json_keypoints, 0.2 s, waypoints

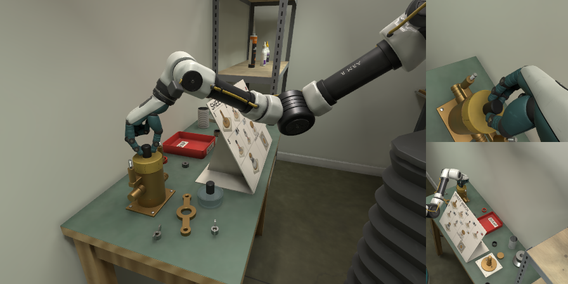R 545 -477 166, 0 0 -100, 97 -26 0, 15, tips 15 29 124, 24 60 125, 6 60 125, -10 40 64, -21 39 58. Base. Camera 608 93 434, -37 -83 -41, -91 40 1
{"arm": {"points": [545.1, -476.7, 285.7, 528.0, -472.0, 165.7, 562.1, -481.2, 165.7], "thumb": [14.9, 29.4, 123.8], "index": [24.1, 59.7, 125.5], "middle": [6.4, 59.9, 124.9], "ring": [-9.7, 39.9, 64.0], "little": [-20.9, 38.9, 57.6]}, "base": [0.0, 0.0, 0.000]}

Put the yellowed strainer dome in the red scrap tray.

{"arm": {"points": [545.1, -476.5, 335.7, 535.3, -473.8, 215.7, 554.9, -479.3, 215.7], "thumb": [19.3, 62.5, 110.3], "index": [21.2, 42.4, 119.2], "middle": [5.7, 45.8, 117.9], "ring": [-9.7, 40.0, 59.4], "little": [-20.6, 38.9, 54.6]}, "base": [-0.2, -0.6, 0.000]}
